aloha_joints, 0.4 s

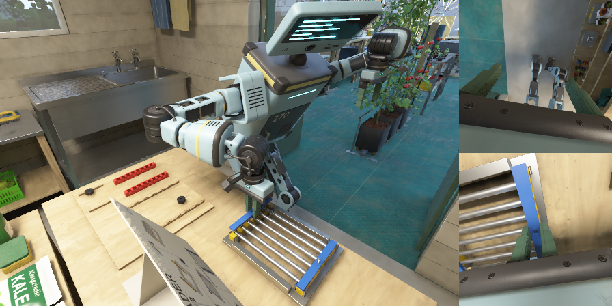R joints -46 91 71 121 88 -86 113, 381 -444 73, 0 1 -100, -99 -15 0, 17. L joints 149 46 -86 126 -59 97 -97, 352 175 275, 0 0 -100, 0 -100 0, 110. Torso joints 374. Base. Camera 782 -807 597, -70 50 -51, 59 81 -2
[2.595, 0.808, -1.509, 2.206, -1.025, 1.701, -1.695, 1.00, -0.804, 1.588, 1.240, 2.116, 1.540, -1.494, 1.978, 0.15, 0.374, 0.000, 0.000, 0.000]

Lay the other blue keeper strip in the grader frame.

[2.595, 0.808, -1.509, 2.205, -1.025, 1.701, -1.695, 1.00, -0.818, 1.593, 1.218, 2.114, 1.522, -1.462, 1.982, 0.07, 0.374, 0.000, 0.000, 0.000]
